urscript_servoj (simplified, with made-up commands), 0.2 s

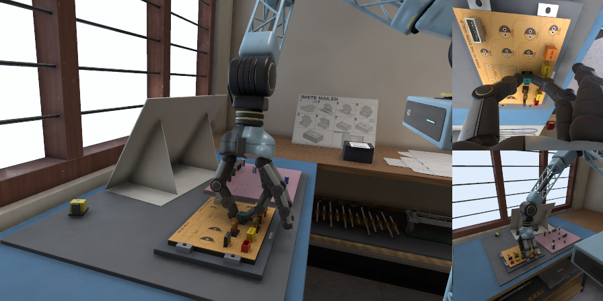R joints 19 56 52 127 -73 32 -98, 505 257 64, -5 18 -98, -100 -7 4, 15, tips 0 -21 175, 30 95 176, 0 17 177, -30 96 176. Torso joints 597. Base. Camera 346 827 330, 33 -92 -23, -94 -35 6
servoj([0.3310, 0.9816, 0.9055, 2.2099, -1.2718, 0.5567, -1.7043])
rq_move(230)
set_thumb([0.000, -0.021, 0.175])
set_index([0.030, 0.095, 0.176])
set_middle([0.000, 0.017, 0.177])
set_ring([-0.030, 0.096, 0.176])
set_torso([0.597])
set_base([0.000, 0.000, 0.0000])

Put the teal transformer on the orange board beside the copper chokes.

servoj([0.3286, 0.9829, 0.9016, 2.2098, -1.2768, 0.5543, -1.7010])
rq_move(254)
set_thumb([0.000, -0.013, 0.173])
set_middle([0.000, 0.005, 0.173])
set_ring([-0.030, 0.095, 0.176])
set_base([0.000, 0.000, 0.0003])
